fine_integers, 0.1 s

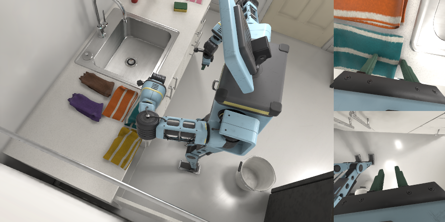R 174 -414 780, 3 0 -100, 18 -98 0, 30. L 410 44 927, 15 6 -99, -15 -99 -9, 64. Base. Camera 199 672 2173, 7 -43 -90, -95 -31 7
17419,-41360,78014,-31270,-2858,-467,3037,40999,4435,92662,-30495,2354,-2287,6429,0,0,0

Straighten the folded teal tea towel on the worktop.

17546,-41382,78038,-31267,-2857,-480,3037,41091,4483,92214,-30205,2332,-1520,6539,3,8,0
